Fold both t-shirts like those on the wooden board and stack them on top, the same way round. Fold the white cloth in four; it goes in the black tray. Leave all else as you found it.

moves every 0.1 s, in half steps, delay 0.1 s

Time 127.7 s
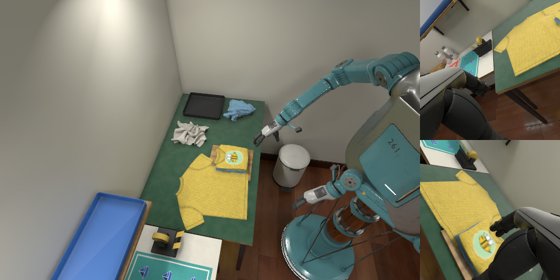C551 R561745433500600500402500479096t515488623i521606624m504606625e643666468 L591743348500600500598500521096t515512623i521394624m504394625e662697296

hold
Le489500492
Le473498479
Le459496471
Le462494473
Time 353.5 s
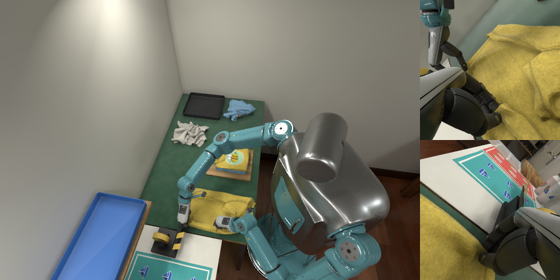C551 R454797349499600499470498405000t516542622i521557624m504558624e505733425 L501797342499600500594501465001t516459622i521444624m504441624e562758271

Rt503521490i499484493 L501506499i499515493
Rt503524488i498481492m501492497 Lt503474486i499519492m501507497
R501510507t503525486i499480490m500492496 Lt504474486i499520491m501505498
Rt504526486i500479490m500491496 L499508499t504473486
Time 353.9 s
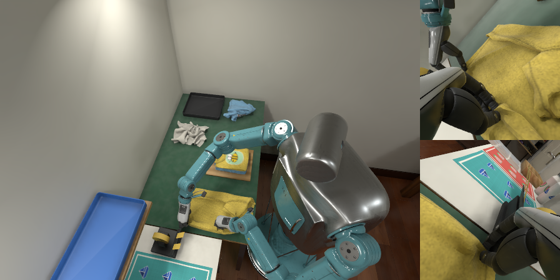C551 R454797350499600498470498405000t514544622i518557624m505556624e505733426 L501797342500600500594501465000t515456622i520443624m505448622e562758271

L499508499i499521491m500504499
R500508506i503478490
Rt505526486 Lt504473485i498522490
L500506500i497522490m500503499
R501510504m500492496
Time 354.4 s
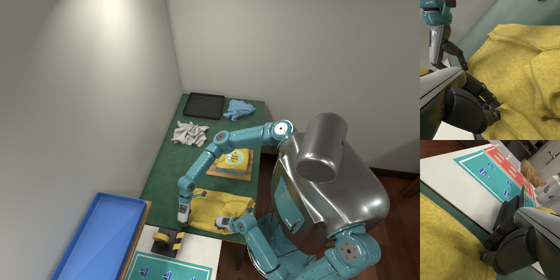C551 R454797350499600498470498405000t515544621i519557625m504555623e505733426 L501797342500600500594501465000t517455622i523444625m505451621e562758271

Ri500477490
Lt504472485i498523489m500502499
R503510503t504526486
Rm501492496
Ri498478489 Lm500502499
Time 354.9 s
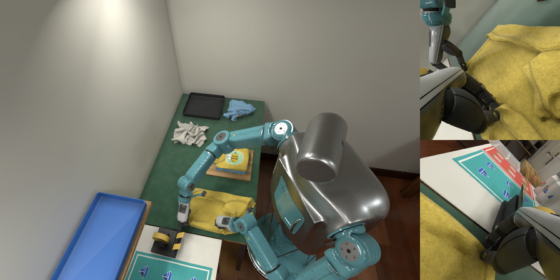C551 R453797350499600498469498405000t516545621i522556625m503553623e505733426 L501797342500600500594500465000t515455622i521443625m505452621e562758271

Rt504526486 L499506499
R504504504500500500500i498477489 L500498500499502499500
R501498507497500500500 L501488501499506499500
R499488510496500501500 L503478506500508500500
R497478511494502500500 L506470508500510500500
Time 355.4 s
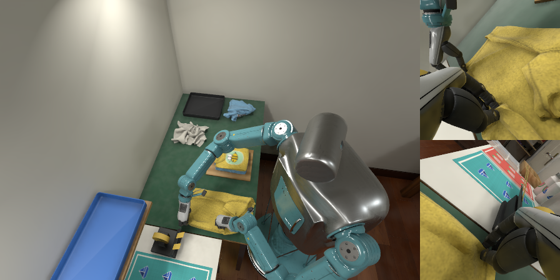C551 R454797351499600497469497405000t515545622i521556625m503553623e506733427 L501795342500600500593500462000t515455622i521443625m505452621e561758271

R499478510493502501500 L506470511500512500500
R500484508493500501500m502492497 L504478510499512499500
R501490510493500501500 L506486511500512500500
R500492508493500501500 L506490511500514500500
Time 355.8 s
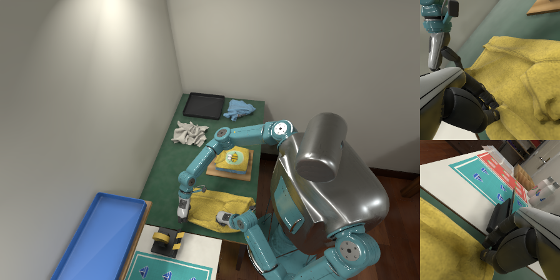C551 R453793353498600492469492405000t516545622i521556625m504553623e507732431 L503790344500600500589499455000t515455622i521443625m505452621e559756271

R501494507t504527486 L507492510500514500500
R501496507496498501500 L506492511500514500500
R501498507494498503500t504527485m500491495 L507494513501514499500
R501498507494498503500t504527485i498476488 L507494513501512499500
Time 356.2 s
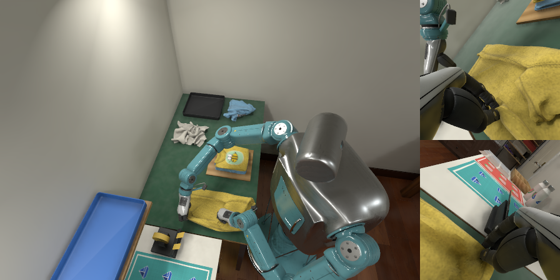C551 R453791354497599489470488405000t516545622i521556625m505553624e508732434 L504788347500600500584500446000t515455622i521443625m505452621e557755270

R501496507494500500500 L509496511500512500500
R501496507494500500500 L509496514500514500500
R501498507494498503500 L509496514500514500500
R501500507494498503500 L507496513500512500500
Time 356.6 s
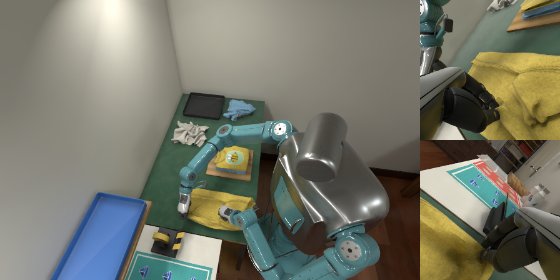C551 R454791356496599484470484406000t516546622i522555625m505553624e509733436 L506787350500600500579500438000t515455622i521443625m505452621e556754271

R501498507496500501500 L507496513500512500500
R500496506494500500500 L509496514500514500500
R500498506494498500500 L510498516500514500500
R501500507496498501500 L509498517500514500500
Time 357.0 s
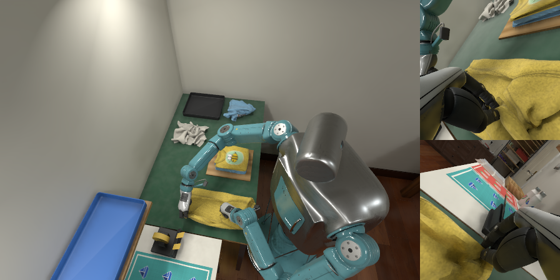C551 R454790357495598480471480406000t516546622i522555625m505553624e511734438 L507786353500600500572500431000t515454622i521443625m505452621e555753271

R501500507494500503500m500490495 L509498517501514499500
R501500504494500503500 L509498514500512500500i498525489
R501500504496500501500 L509498514500512500500
R500500503496498501500 L507500513500510500500
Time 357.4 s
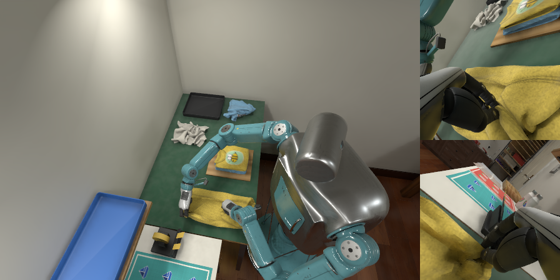C551 R454790358493597477472476407000t515547622i522555625m505553624e512735440 L509786356500600500566500425000t516453621i522443626m505452621e553752272

R500500503 L506500511501508499500t504474485m500503499
R500500503497500500500 L506500508500506500500i496524488
L503500503500504500500
L501500501
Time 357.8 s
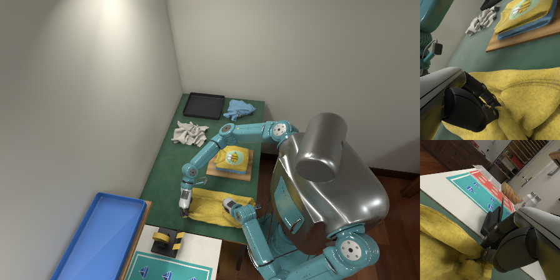C551 R454790358493596475473474408000t515547622i522555625m505553624e513735441 L510785358500600500561500421000t515452621i523443626m504452621e552752273

hold
hold
hold
hold
hold
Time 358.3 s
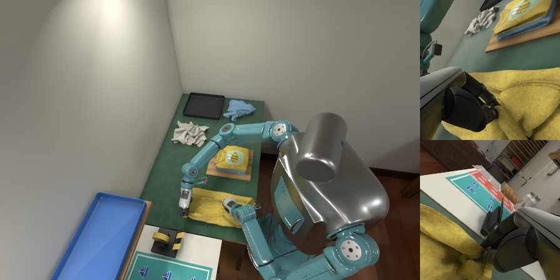C551 R454790358493596474472474408000t515547622i522555625m505553624e513735441 L510785358500600500561500421000t515452621i522443626m504452621e552752273

Li497525488
hold
hold
hold
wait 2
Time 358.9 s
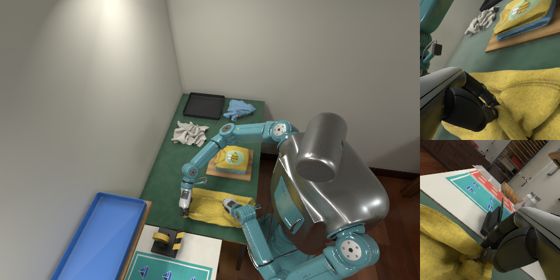C551 R454790358493596474472474408000t515547622i522555625m505553624e513735441 L510785358500600500561500421000t515451621i522443626m504452621e552752273

hold
hold
Lm501503498
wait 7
R501502504496500501500 L503502506500504500500
R501504510492500503500 L507504513500510500500
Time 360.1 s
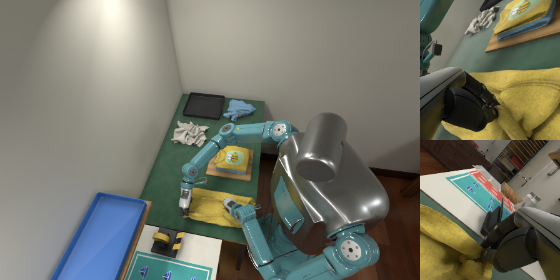C551 R454790358493596474472474408000t515547622i522555625m505553624e513735441 L510785358500600500561500421000t515451621i523443626m505452621e552752273

R503508517487500504500 L513508521500514500500
R503508520484500504500 L516510527500518500500
R503508523483500506500 L514510528500520500500
R503508523483500506500 L514510528500520500500
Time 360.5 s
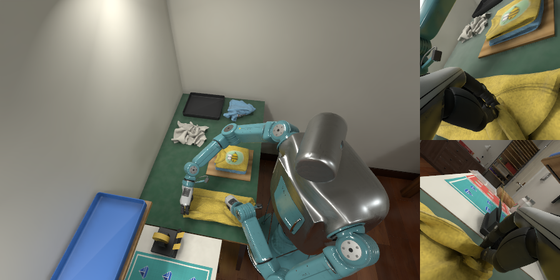C551 R455791361491594467473465410000t515547622i522555625m505553624e517739443 L513787362501600500553500415000t515451621i523443626m505452621e551752275

R503508523483500506500 L517510528500520500500
R503508523483500506500 L516510527500520500500
R503508520484500504500 L514508525500520500500
R503508517487500504500 L511508523500516500500
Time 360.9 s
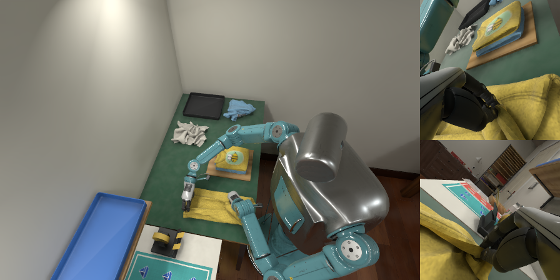C551 R455792365487588455475453415000t515547622i522554625m505553624e523744445 L516789368500600500540499408000t515451621i523443626m505452621e550751279

R502506516490500504500 L510506518500512500500
R501504513492500503500 L509506514500510500500
hold
hold
